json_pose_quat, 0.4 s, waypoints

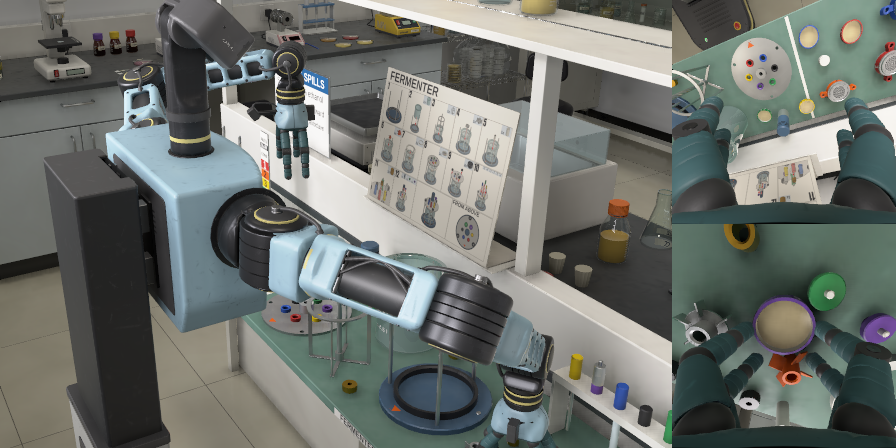R 422 -369 22, 0 0 -100, 53 -85 0, 54, tips 19 -35 131, 19 36 131, -19 31 131, -19 -30 131. L 407 352 329, 0 0 -100, 34 94 0, 112, tips 19 66 131, 19 -66 131, -19 -66 131, -19 66 131. Base. Camera -363 -1133 925, 47 79 -41, 86 -51 0
{"right": {"position": [0.422, -0.369, 0.022], "rotation": [0.002, 0.962, 0.274, -0.002], "gripper": 0.054, "thumb": [0.019, -0.035, 0.131], "index": [0.019, 0.036, 0.131], "middle": [-0.019, 0.031, 0.131], "ring": [-0.019, -0.030, 0.131]}, "left": {"position": [0.407, 0.352, 0.329], "rotation": [0.001, 0.171, 0.985, 0.001], "gripper": 0.112, "thumb": [0.019, 0.066, 0.131], "index": [0.019, -0.066, 0.131], "middle": [-0.019, -0.066, 0.131], "ring": [-0.019, 0.066, 0.131]}, "base": [0.000, 0.000, 0.000]}

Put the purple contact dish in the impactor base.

{"right": {"position": [0.424, -0.360, 0.084], "rotation": [0.001, 0.962, 0.274, -0.001], "gripper": 0.039, "thumb": [0.019, -0.030, 0.131], "index": [0.019, 0.027, 0.130], "middle": [-0.019, 0.028, 0.131], "ring": [-0.019, -0.027, 0.131]}, "left": {"position": [0.406, 0.352, 0.329], "rotation": [0.001, 0.171, 0.985, 0.000]}}
